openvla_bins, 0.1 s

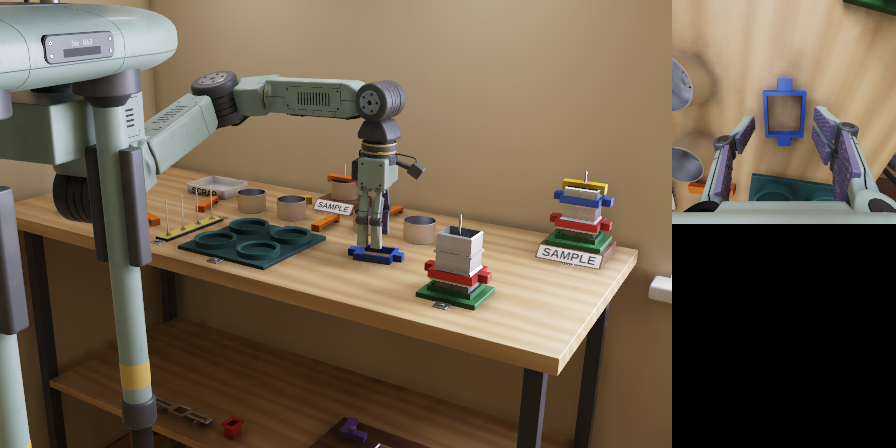R 76 16 1385, -1 95 30, -36 28 -89, 73. Base. Camera 483, 1 -95 -30

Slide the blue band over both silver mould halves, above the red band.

128 134 130 128 128 128 146 128 128 128
